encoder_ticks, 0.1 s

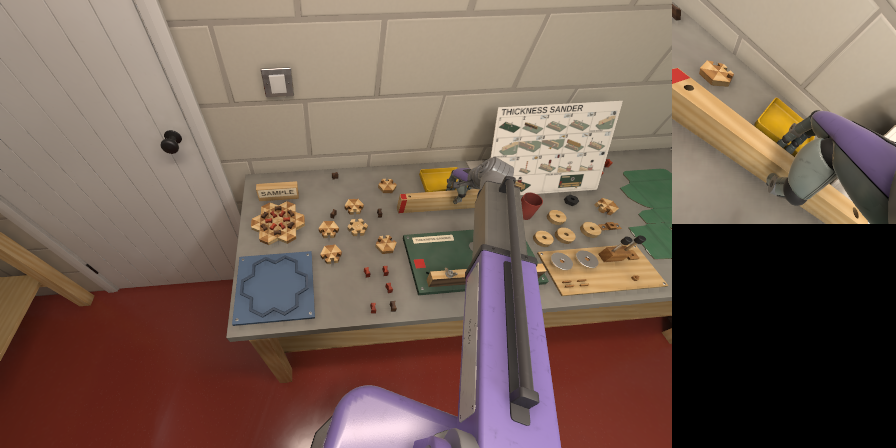R joints 0 82 200 19 -50 -33, 820 61 64, 0 0 -100, 91 41 0, 38, tips 15 21 122, 23 74 123, 6 74 123, -9 31 78, -19 32 70. Torso joints 696. Base. Camera 27 196 828, 57 20 -80, 33 -94 0
2047,2985,200,2266,1485,1677,38,15,21,122,23,74,123,6,74,123,-9,31,78,-19,32,70,696,0,0,2048

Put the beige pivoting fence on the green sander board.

2047,2985,200,2266,1485,1677,36,15,23,122,23,72,123,6,73,123,-9,31,78,-17,32,70,696,0,0,2048
